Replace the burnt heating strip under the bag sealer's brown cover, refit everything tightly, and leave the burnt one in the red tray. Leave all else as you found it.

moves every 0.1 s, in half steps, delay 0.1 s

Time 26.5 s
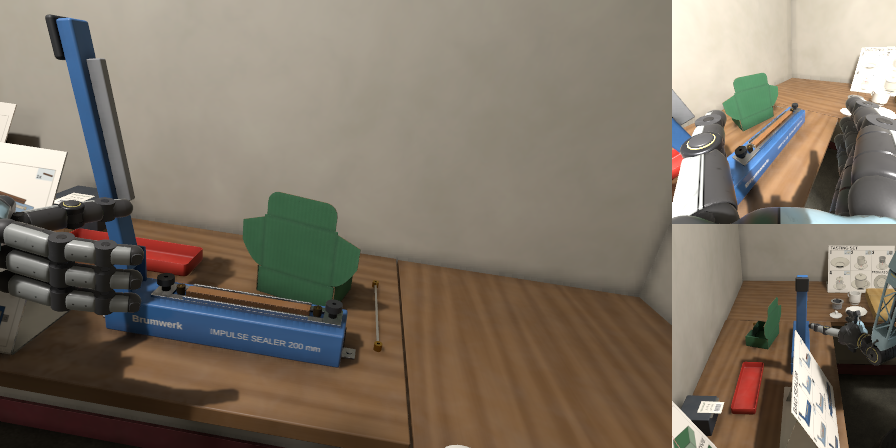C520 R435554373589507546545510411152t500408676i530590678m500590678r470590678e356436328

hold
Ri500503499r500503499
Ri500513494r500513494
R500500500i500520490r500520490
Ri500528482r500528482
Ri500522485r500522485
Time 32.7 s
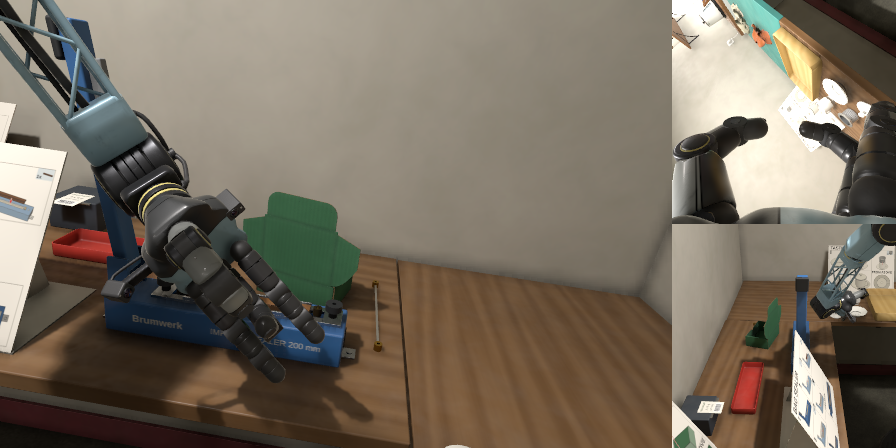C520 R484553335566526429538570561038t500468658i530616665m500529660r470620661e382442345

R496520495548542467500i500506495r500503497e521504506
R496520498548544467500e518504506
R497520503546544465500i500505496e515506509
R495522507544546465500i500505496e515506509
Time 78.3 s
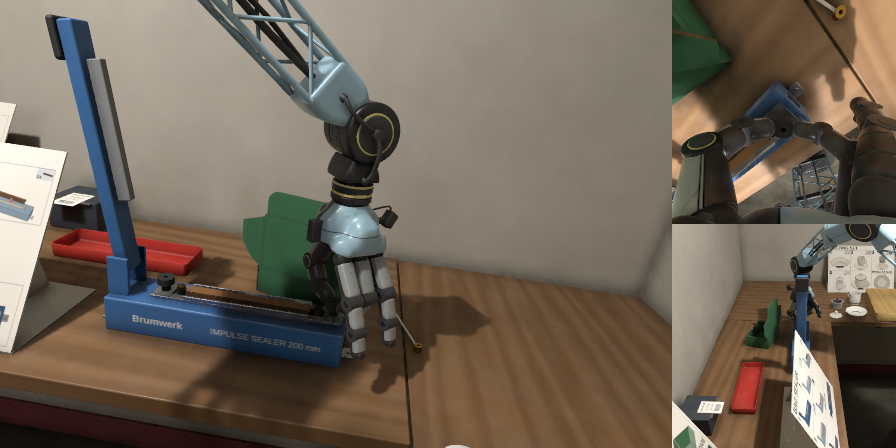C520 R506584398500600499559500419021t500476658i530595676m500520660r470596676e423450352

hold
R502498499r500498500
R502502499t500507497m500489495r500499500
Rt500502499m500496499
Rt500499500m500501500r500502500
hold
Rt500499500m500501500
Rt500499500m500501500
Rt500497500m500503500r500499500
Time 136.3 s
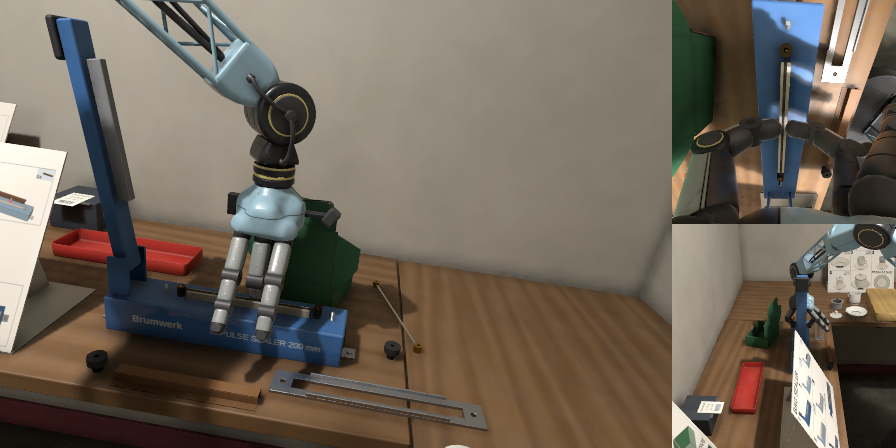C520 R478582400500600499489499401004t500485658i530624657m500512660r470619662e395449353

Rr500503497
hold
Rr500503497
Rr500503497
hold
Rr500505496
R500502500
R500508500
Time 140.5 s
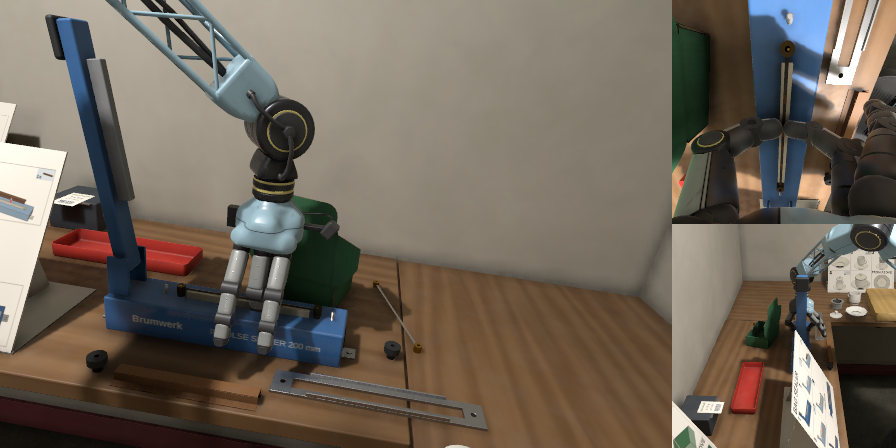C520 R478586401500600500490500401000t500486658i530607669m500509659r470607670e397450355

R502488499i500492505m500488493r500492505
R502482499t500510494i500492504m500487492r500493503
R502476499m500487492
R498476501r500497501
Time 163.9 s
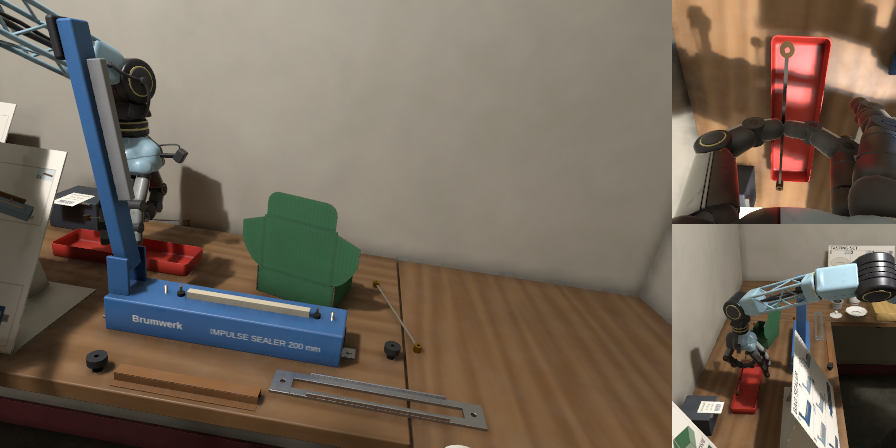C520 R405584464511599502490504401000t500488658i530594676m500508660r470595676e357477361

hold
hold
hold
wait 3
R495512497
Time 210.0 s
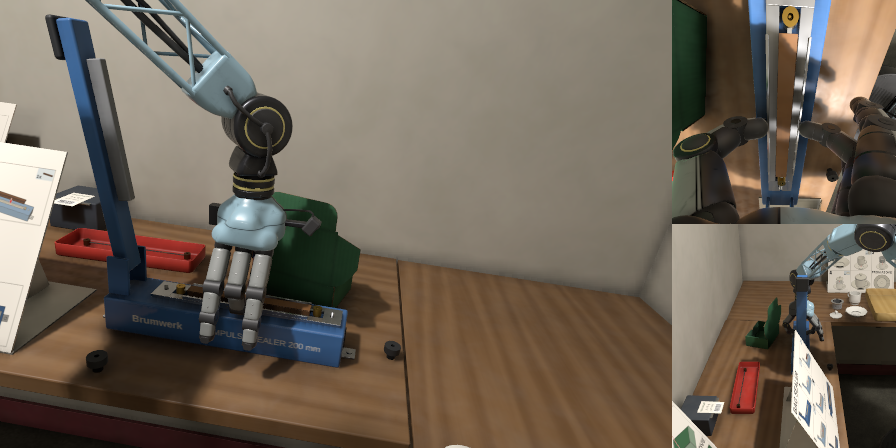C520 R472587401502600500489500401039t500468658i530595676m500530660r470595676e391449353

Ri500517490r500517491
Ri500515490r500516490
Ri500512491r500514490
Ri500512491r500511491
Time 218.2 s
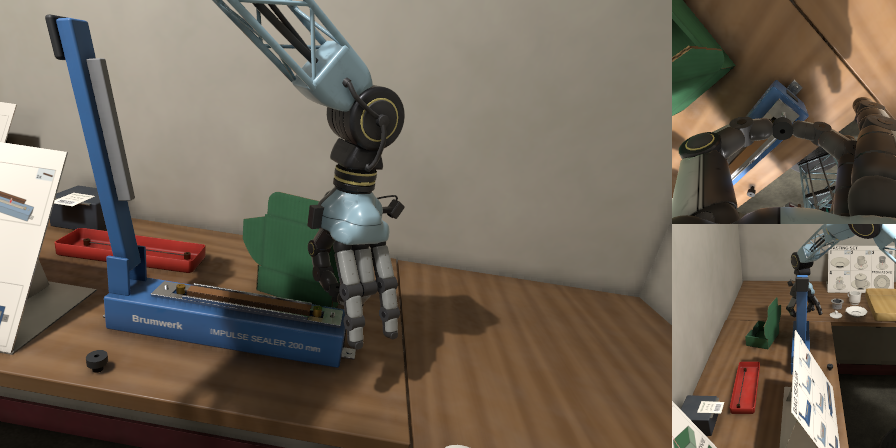C520 R506579398500600500553500415021t500475657i530598675m500519660r470598676e423447350

R502516499
R502514499i500498501
R502512499
R500510497
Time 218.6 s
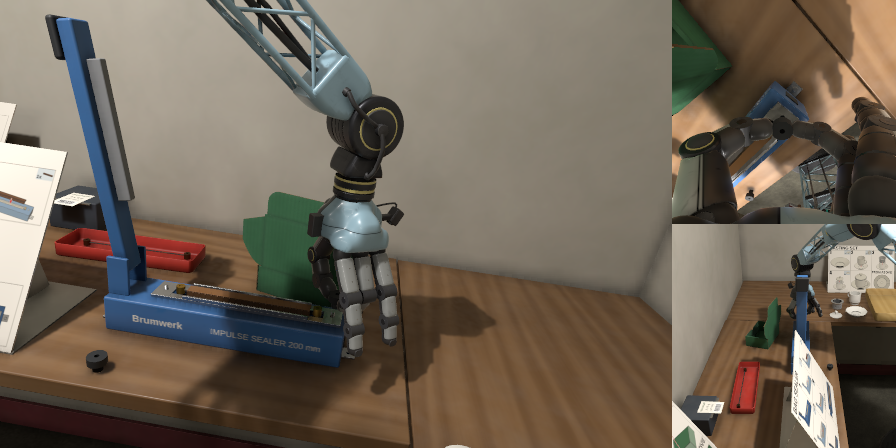C520 R507582398500600500553500415021t500475657i530596676m500519660r470598676e424448351

hold
R500502500
hold
hold
hold
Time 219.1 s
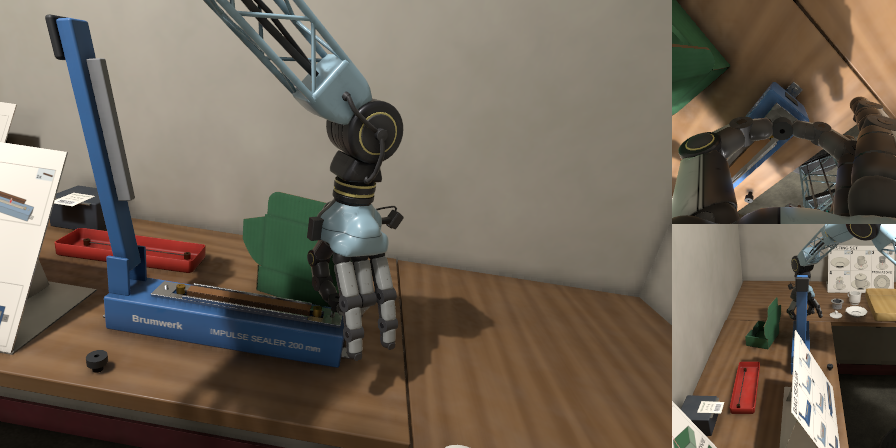C520 R507583398500600500553500415021t500475657i530595677m500519660r470598676e424449352

R500502500
R500506500
R500506500
R500506500
R500506500
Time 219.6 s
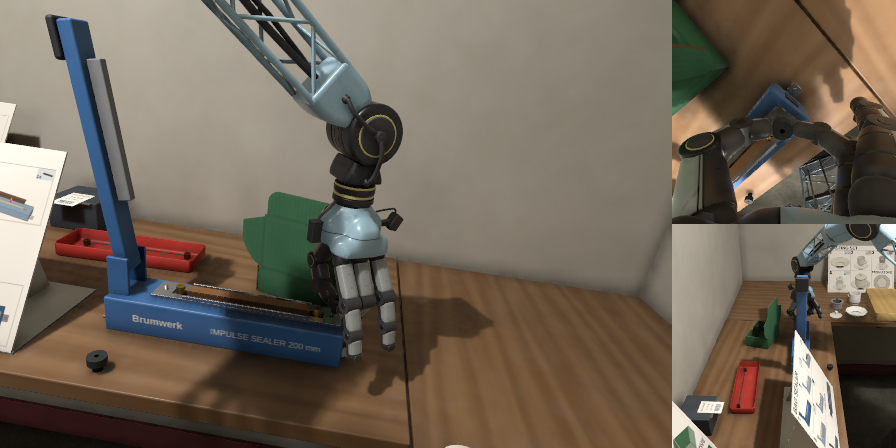C520 R507584398500600500553500415021t500475657i530595677m500519660r470598676e424449352

R499508498
R500500500
hold
hold
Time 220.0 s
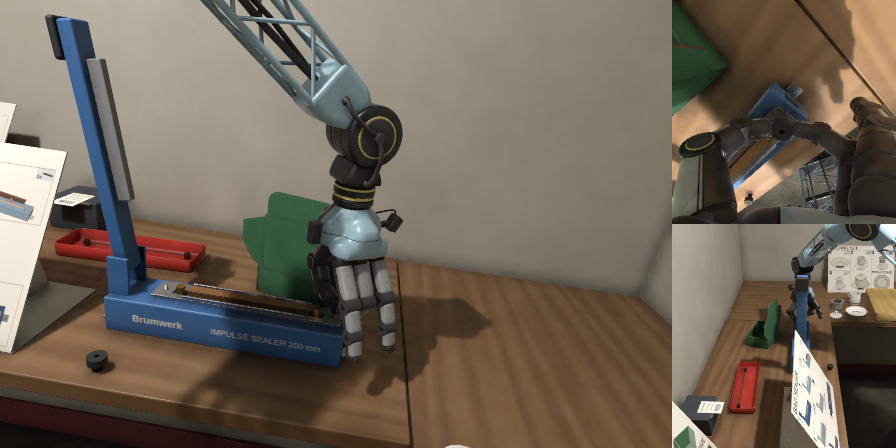C520 R507584398500600500553500415020t500475657i530595677m500518659r470598676e424449352

hold
hold
hold
R497496497
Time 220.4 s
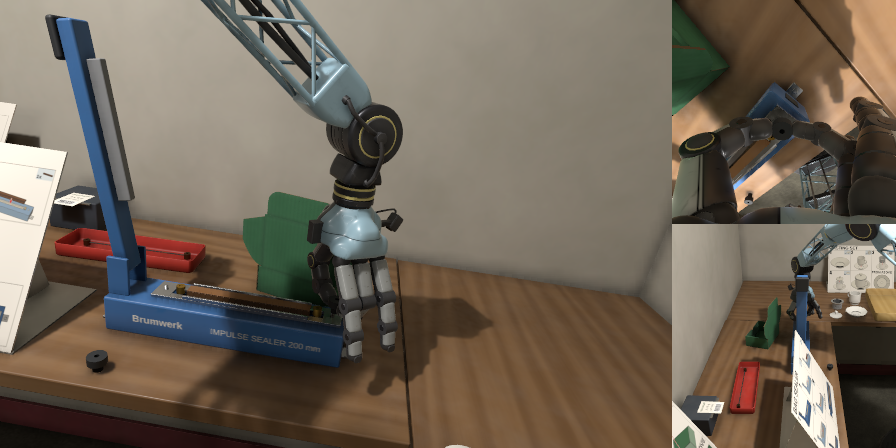C520 R507584398500600500553500415021t500475657i530595677m500518659r470598676e424449352

R495494497
R496494498
hold
hold
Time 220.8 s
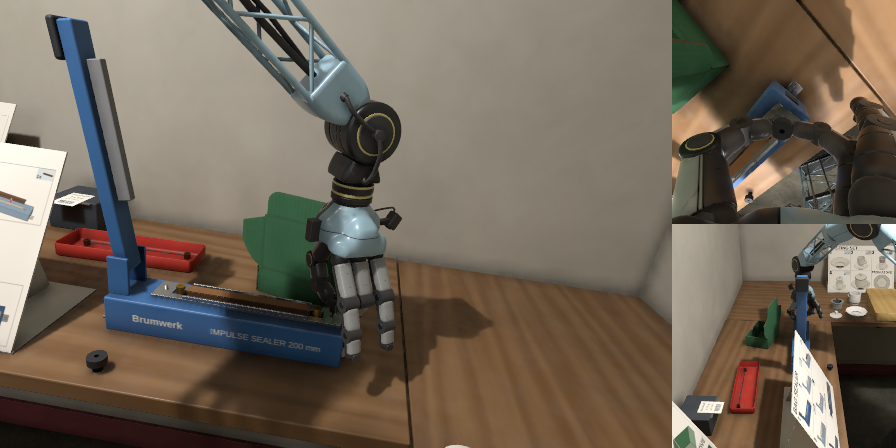C520 R506583397500600500553501415021t500475657i530595677m500518659r470598676e424449351

hold
R500502497
R502504499
R500506500
R500506500
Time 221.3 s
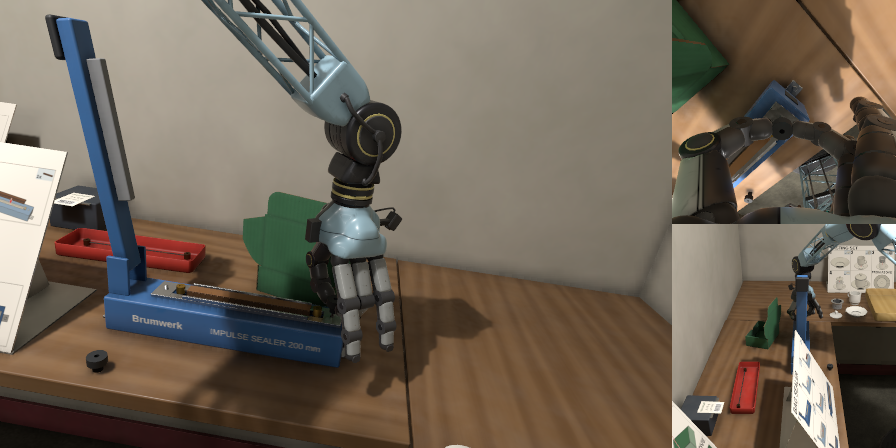C520 R506584397500600500553500415021t500475657i530595677m500518659r470598676e424449352

R500508500
R500508500
R500508500
R500500500
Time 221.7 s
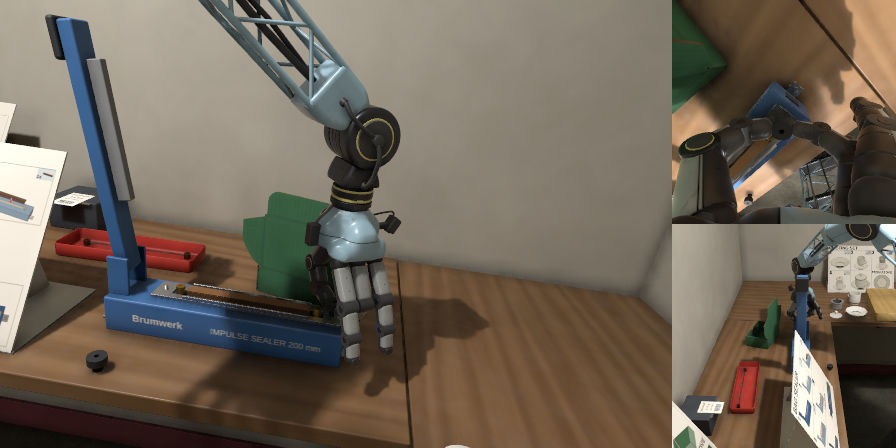C520 R506585397500600500553500415021t500475657i530595677m500518659r470598676e424449352

hold
hold
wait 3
R500500497500522500500
R500502497499546498500
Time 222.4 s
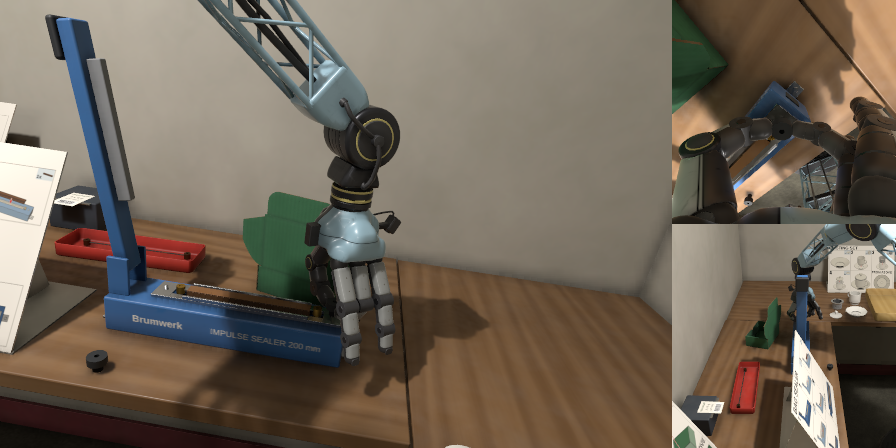C520 R506585397500600500553500415021t500475657i530595677m500518659r470598676e424449352

R499502498497568500500
R499502498498586501500
R499502498500596500500
R499502498499596498500
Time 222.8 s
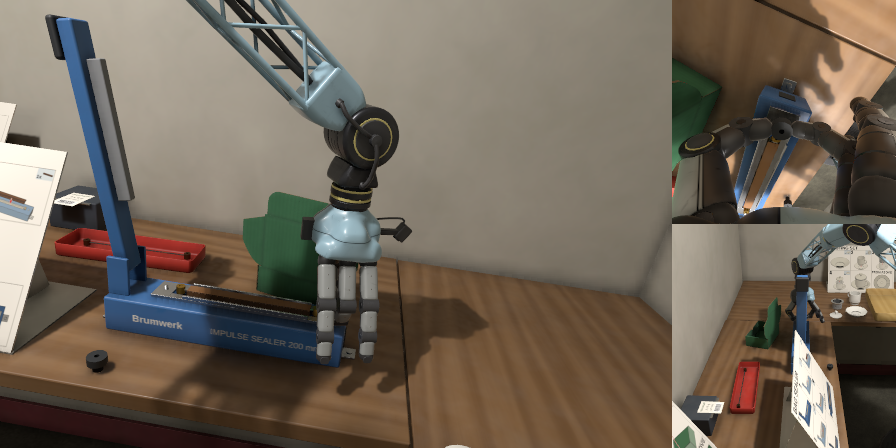C520 R506585397499600500510500401021t500474657i530595677m500518659r470598676e420453356

R499502498499592498500e466534528
R499502498499584498500
R499502498500566500500
R500502497500544500500t500505499m500491496
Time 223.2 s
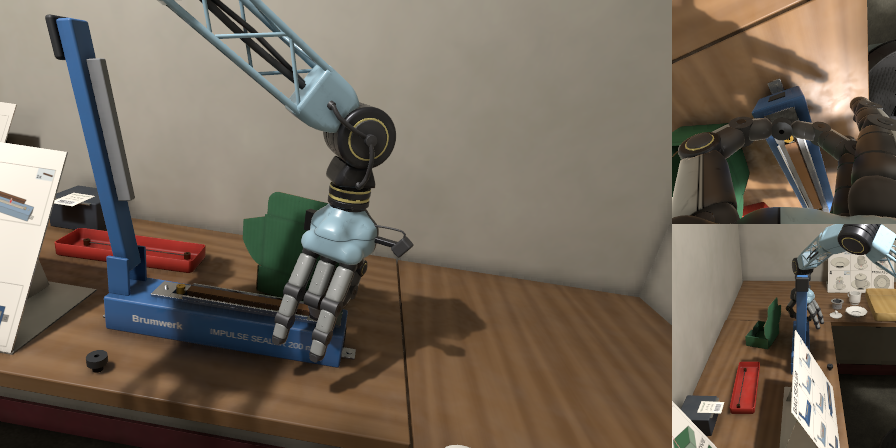C520 R505585397500600500447500415021t500474657i530595677m500518659r470598676e413459361

R500502497500524500500t500502500m500496499
Rt500499500m500500501
Rm500501500
Rt500499500
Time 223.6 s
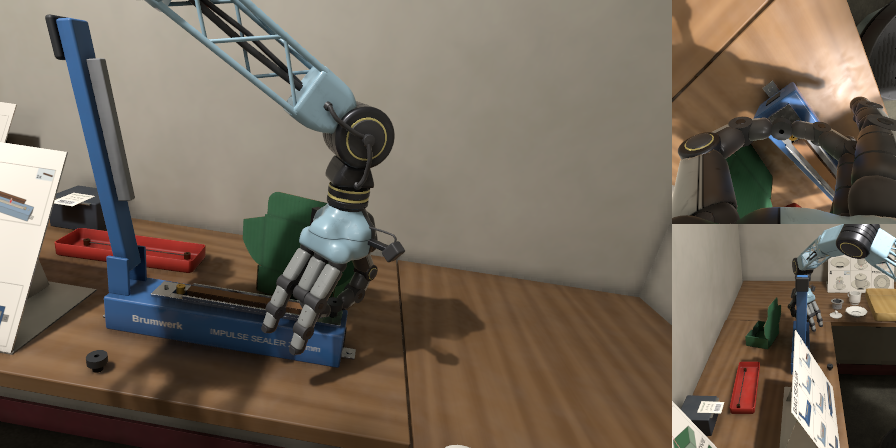C520 R505585397500600500430501429022t500473658i530595677m500518660r470598676e411461362

Rm500501500
Rt500498500m500503500
Rt500494500i500508496m500508500r500508496
Ri500517491m500508500r500515491
Ri500521487r500520487
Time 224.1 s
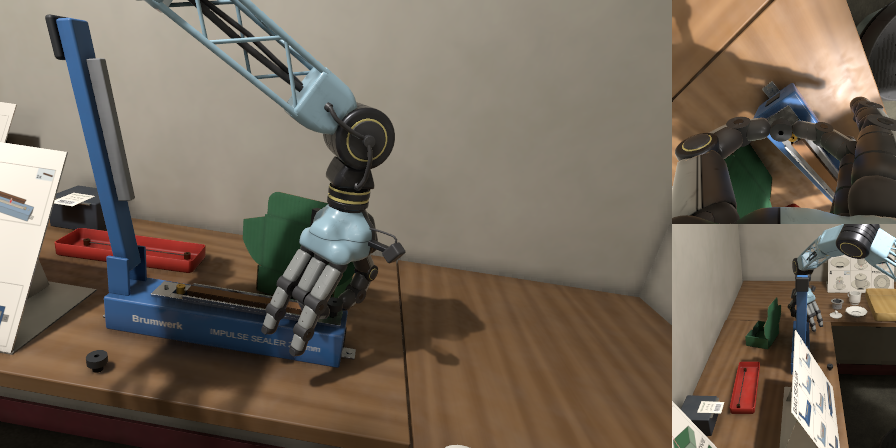C520 R505585397500600500430500429028t500471658i530596676m500522660r470599675e411461362

Rt500500501i500519487m500502500r500517488
Rt500502500i500513489r500512491
Rt500503500i500509493r500507494
Ri500504496r500504496
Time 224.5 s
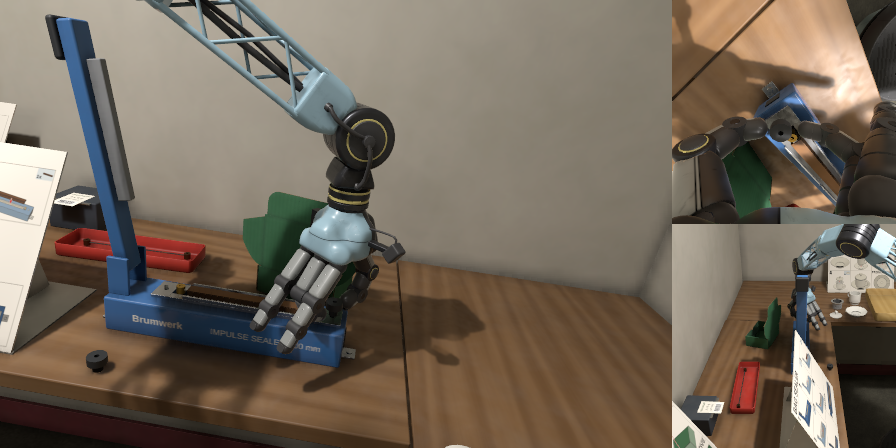C520 R505585397500600500430500429037t500468658i530620661m500528660r470620661e411461362

R500500500500498500500i500505496r500503497
R501498502500480500500r500504496
R503498503500458500500i500504496r500503497
R503498500500434500500r500503497e520482486
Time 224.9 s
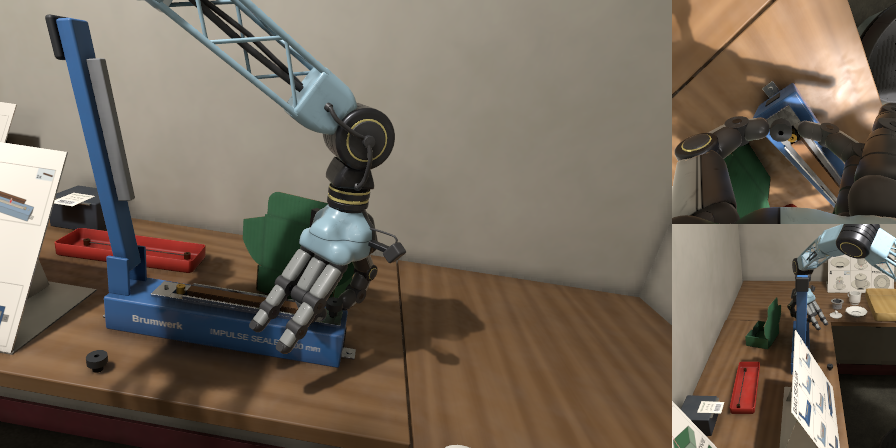C520 R505585397500600500434500425035t500470658i530623658m500528660r470621660e411460362

R502498499501420502500i500501499
R500496500501430502500r500503497
R502496499500452500500
R498498501500476500500r500503497
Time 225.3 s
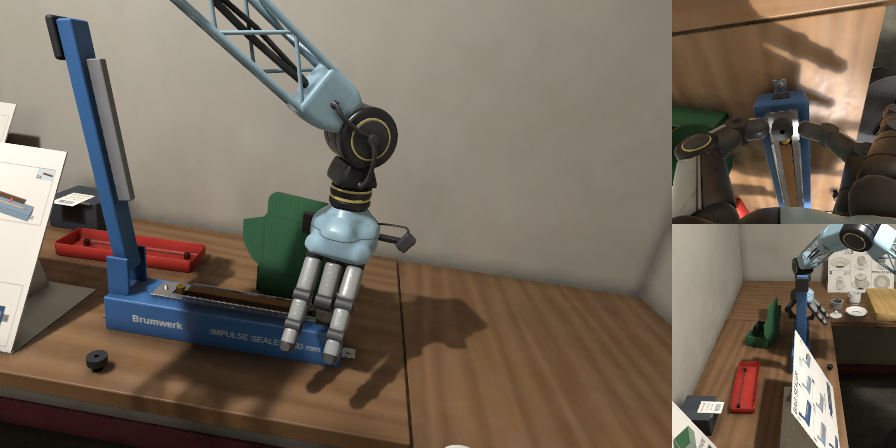C520 R506585397500600500478500402035t500470658i530625656m500528660r470619662e416456358

Rr500503497
R502500499r500506494
hold
hold
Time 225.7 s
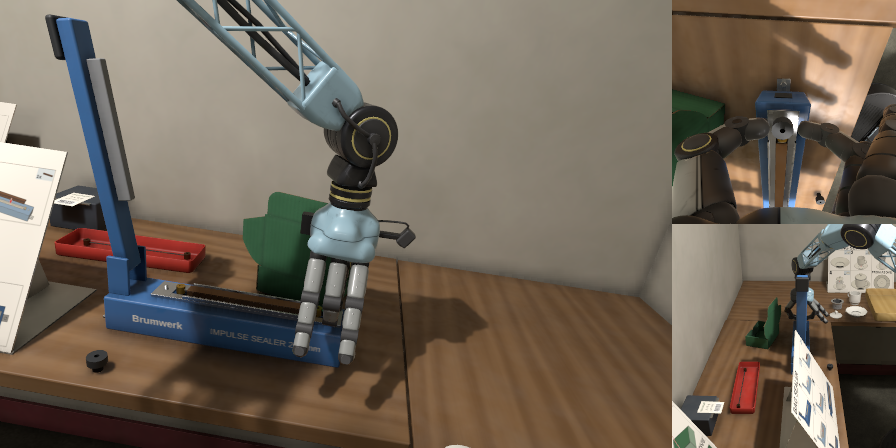C520 R506585397500600500489500401035t500470658i530625657m500528660r470618663e417455357

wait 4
R513500503
R523502507502498499500
R526500520512498498500
R515494529523500497500
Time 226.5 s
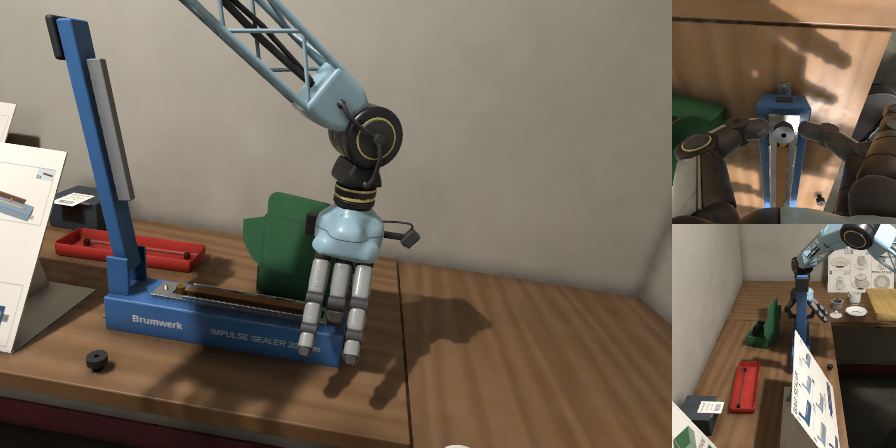C520 R508585398500600500489500401035t500470658i530625657m500528660r470619662e419456358

R492492519519500498500
R469496507
R452500508
R448500509497500500500m500494499
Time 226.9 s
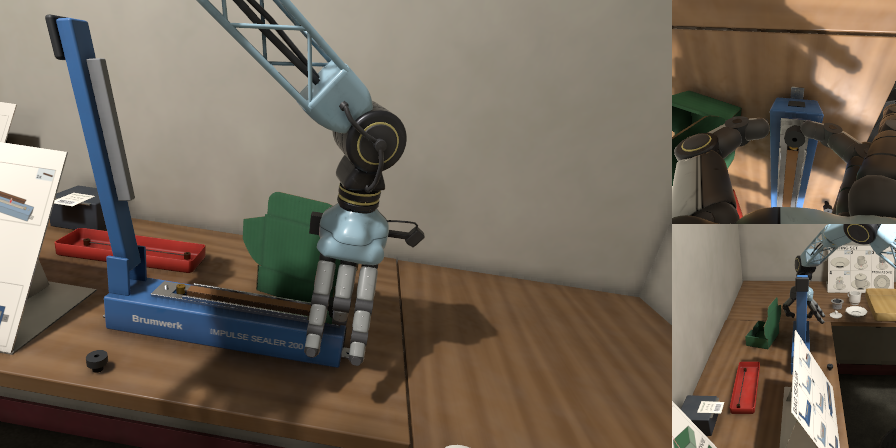C520 R509584401501599511490511401040t500470658i530625657m500533661r470619662e421451354

R462504482487502500500m500490498e462506510
R484506451478502502500m500491498e470518517
R513504456481500502500m500498499
R535502480m500501500
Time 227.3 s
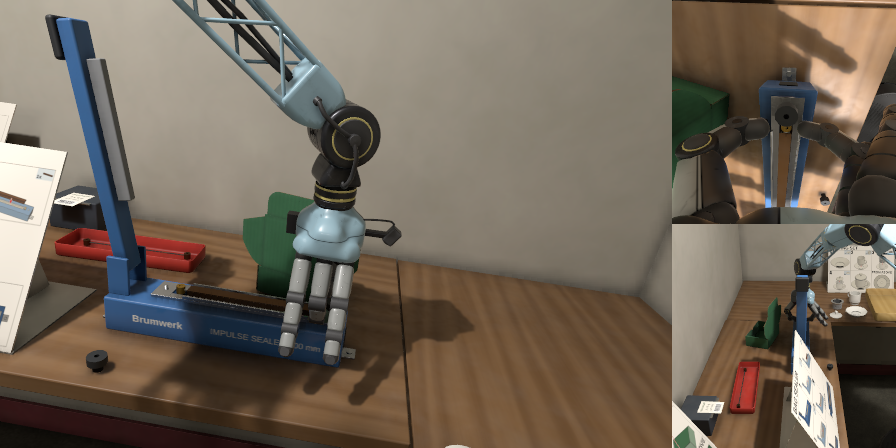C520 R501585397501600504489504401033t500470658i530625657m500526660r470619662e414451355

R546502491
R549502491503502500500m500502501
R533500519513502500500t500504499
R515496550522500498500t500505499
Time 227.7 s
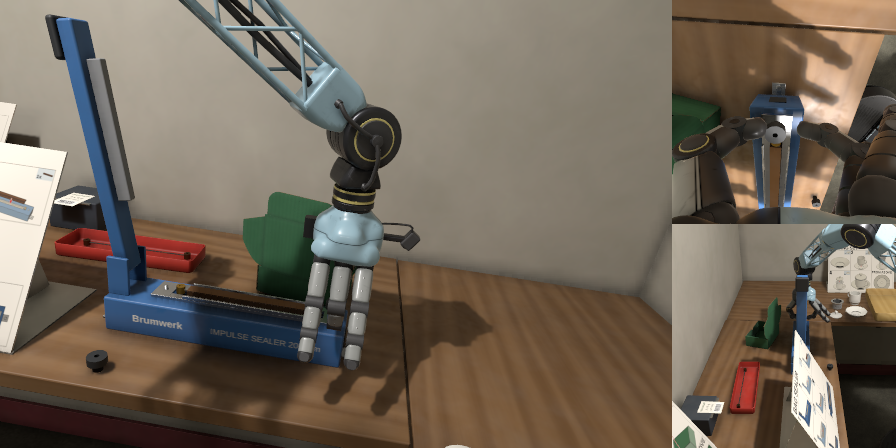C520 R509585395501600500490500401036t500467658i530625657m500527660r470619662e419454357

R487494544519500498500t500502500
R465496518
R451498509m500498499
R448502509497500500500t500499500m500495498
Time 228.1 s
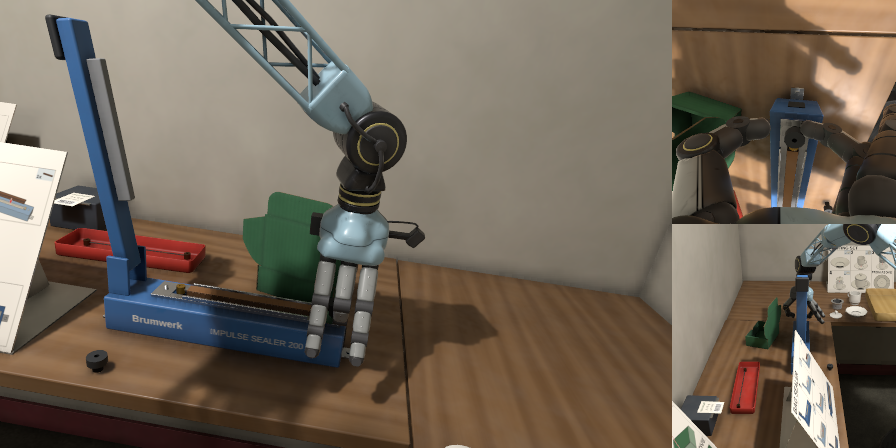C520 R509584401501599511489511401038t500471658i530625657m500532662r470619662e421451354

R462504482487500500500m500491497
R484506451478500502500m500492498
R513504456481500502500m500497499
R535502480m500501500
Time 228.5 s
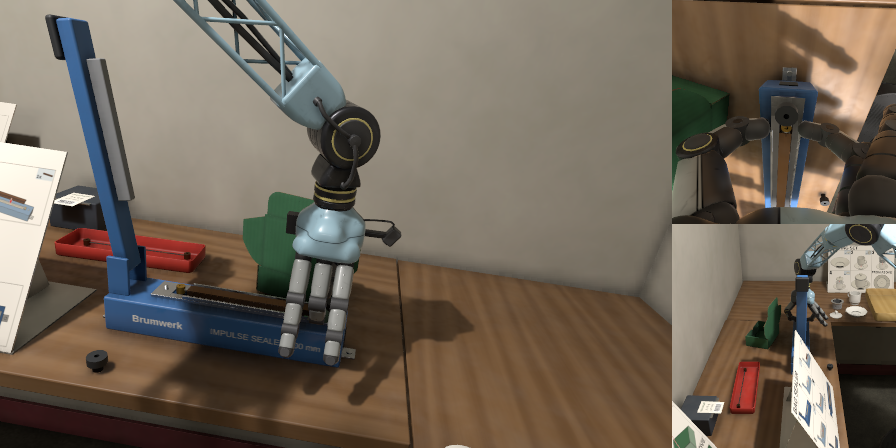C520 R501585397501600504490504401033t500470658i530625657m500527659r470619662e414451355

R546502491m500502501
R549500491501502502500t500502500e532514508
R536498520513502500500t500504500
R513496551522500498500t500505499
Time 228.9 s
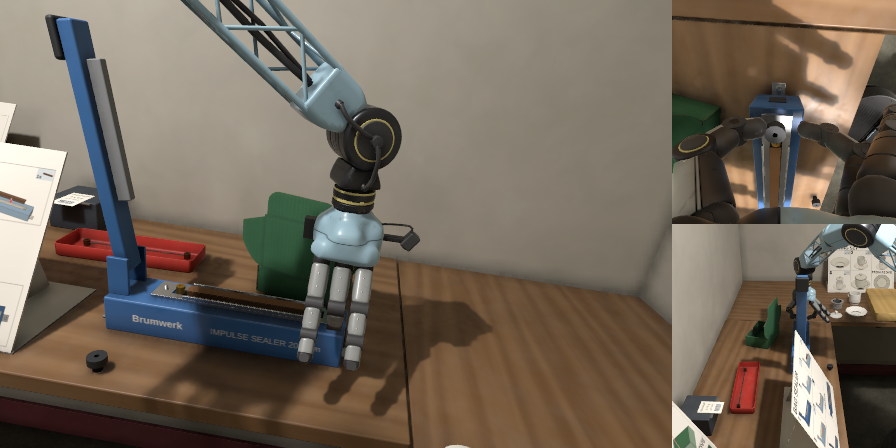C520 R509585395500600500490500401037t500467659i530625657m500527660r470619662e419454357

R486496543517500496500t500502499
R465498518509500498500
R452498511
R449502510498500501500t500499500m500495499
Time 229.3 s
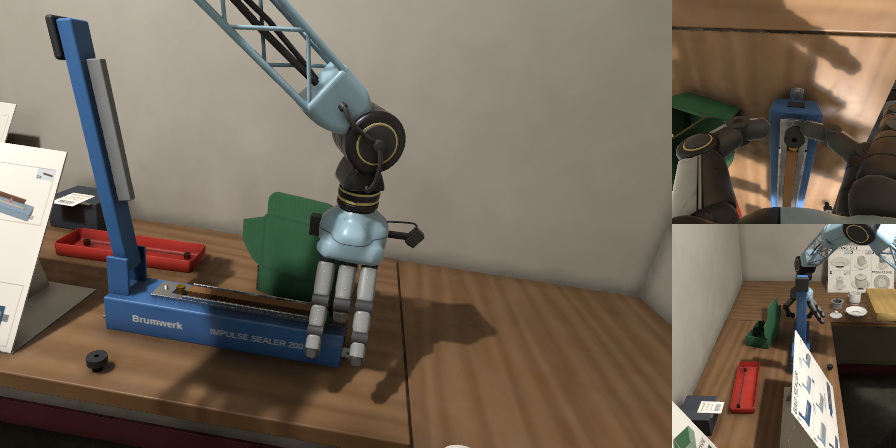C520 R509584401502599511490511401038t500471658i530625657m500532661r470619662e420451355

R462504482487500500500m500491498
R484506451478500502500m500491497
R513504456483502501500m500497499
R535504480491500502500m500501500
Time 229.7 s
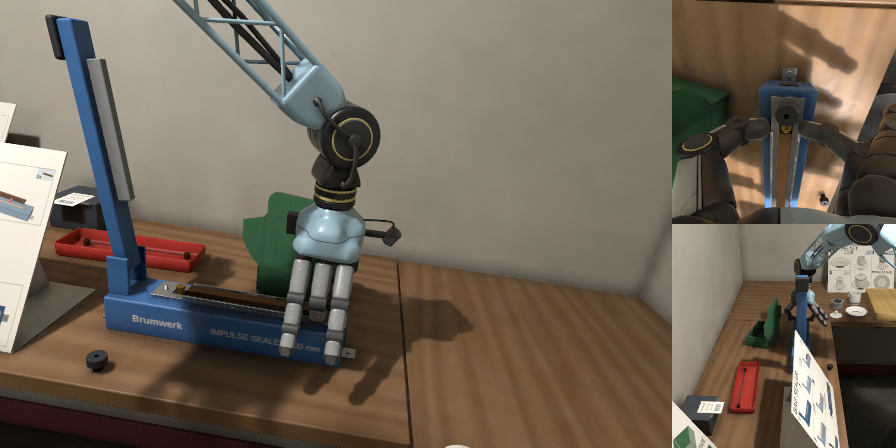C520 R501585397501600504490504401033t500470657i530625657m500527660r470619662e414451355

R545502492
R549500491501502502500t500502500
R536498520513502500500t500504500
R515496550522500498500t500505499e518492491
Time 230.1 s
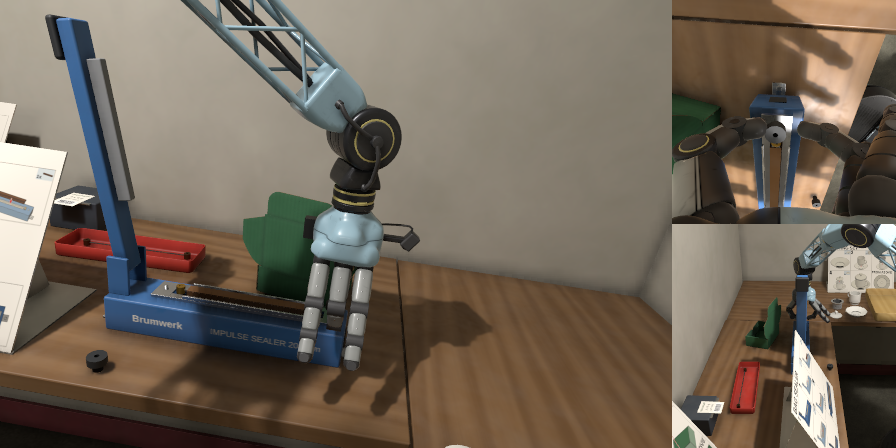C520 R509585395500600500490500401037t500467658i530625657m500527660r470619662e420454357

R487496544517500496500t500502500
R464498519509500498500
R451498509t500499500
R448502509498500501500m500495499
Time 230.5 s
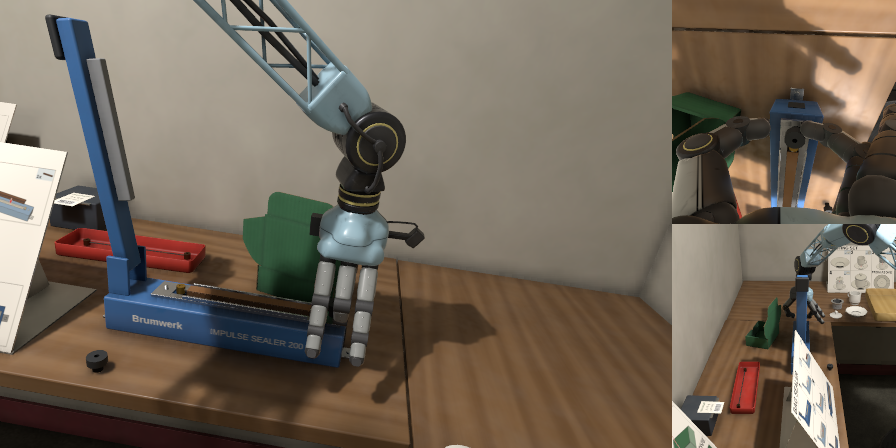C520 R509585401502599511490511401038t500471658i530625657m500532661r470619662e421452355

R461504483487500500500m500492499
R484506451478500502500m500492499
R513504456483502501500m500497499
R535502480491502502500m500501500
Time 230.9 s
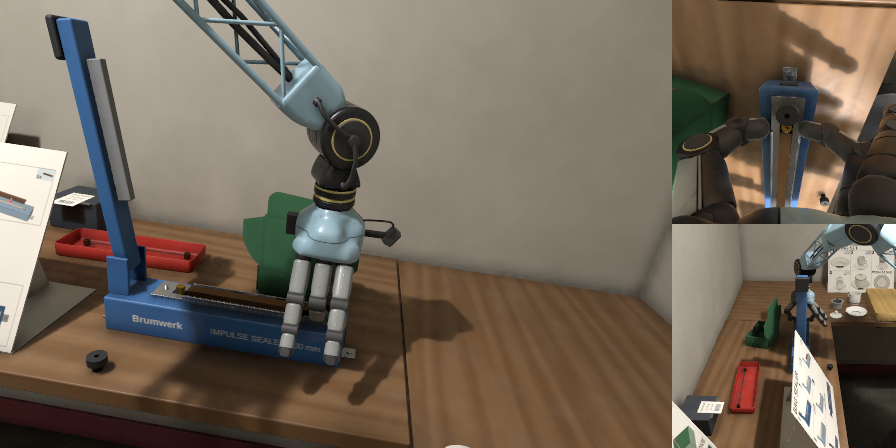C520 R501585397501600504490504401034t500470658i530625657m500527660r470619662e414451355

R545502492
R545502489t500502500
R517502502t500504499
R482500522t500505499
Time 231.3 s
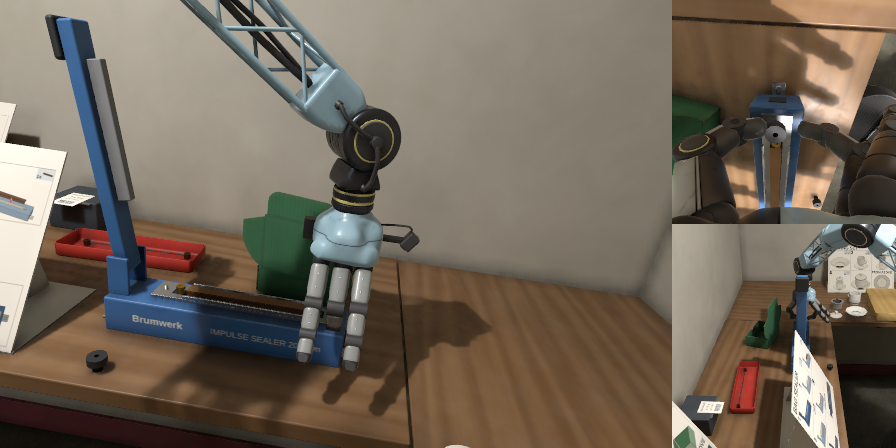C520 R508585395500600500489500401037t500467659i530625657m500527660r470619662e419454357

R475500523
Rt500501500
hold
Rt500499500
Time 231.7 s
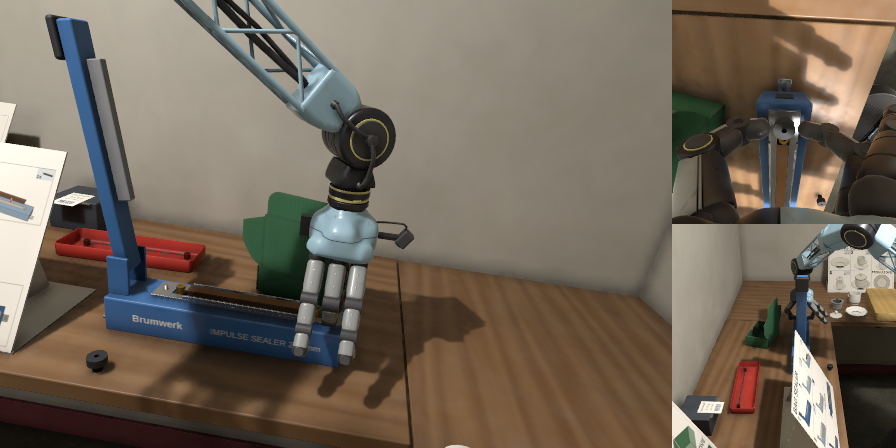C520 R506586398500600500489500401033t500471658i530625657m500528660r470619662e418455357

hold
hold
hold
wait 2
R511500501
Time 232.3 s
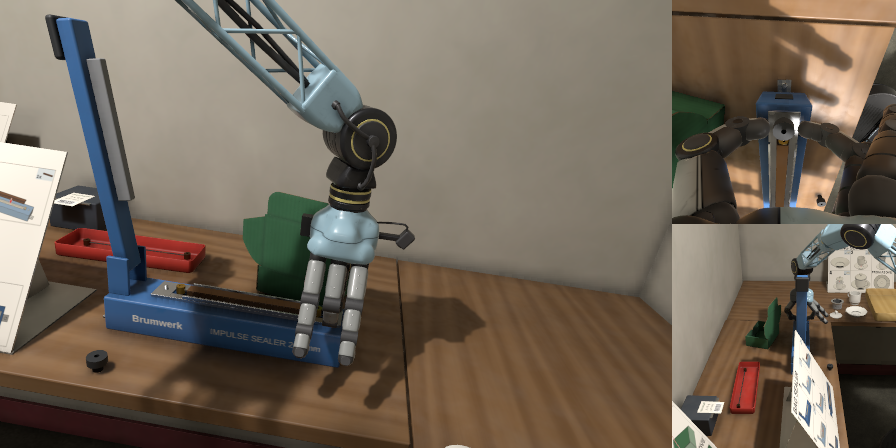C520 R506586398500600500489500401034t500470658i530625657m500528660r470619662e418455357

R521498504503498500500
R525496515513498500500e522494492
R519494526522500498500
R495494519519500498500
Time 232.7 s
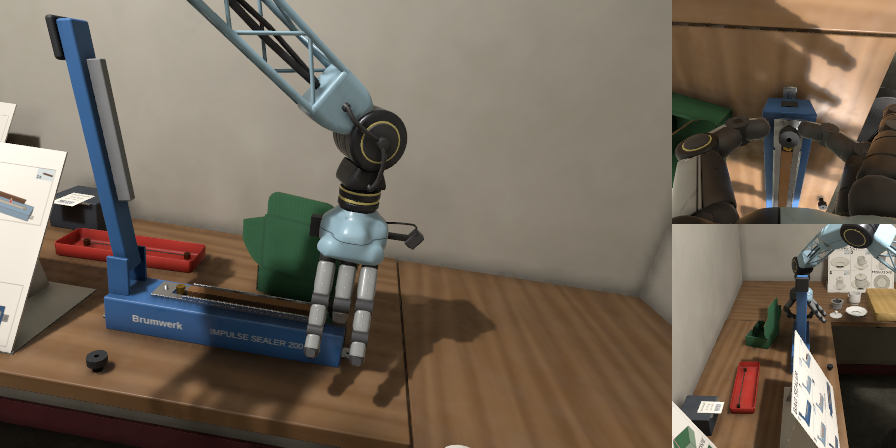C520 R510585400500600505490505401035t500470658i530625657m500528660r470619662e421455357

R469498510
R452500508m500496499
R448502509498500501500
R464504481487502500500m500490498
